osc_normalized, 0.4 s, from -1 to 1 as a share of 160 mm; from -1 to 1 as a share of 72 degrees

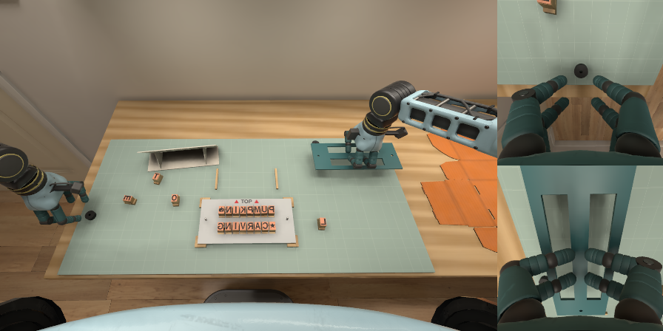R 514 -310 860, 1 0 -100, -100 0 -1, 10, tips 19 -13 108, 19 13 108, -19 13 108, -19 -13 108. L 353 452 865, 0 0 -100, -100 0 0, 34, tips 19 25 131, 19 -26 131, -19 -25 131, -19 25 131. Base. Head 0 57. Camera 123 0 1430, 54 0 -84, 0 -100 0

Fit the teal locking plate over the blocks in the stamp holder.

[-0.283, 0.471, 0.002, 0.000, 0.000, 0.000, 1.00, 0.000, 0.000, 0.000, 0.000, 0.000, 0.000, 0.000, 0.000, 0.000, 0.000, 0.000, 0.000, 0.000, 0.000, 0.000, 0.000, 0.000, 0.000, 0.38, 0.000, 0.000, 0.000, 0.000, 0.000, 0.000, 0.000, 0.000, 0.000, 0.000, 0.000, 0.000, 0.000, 0.000, 0.000, 0.000, 0.000]
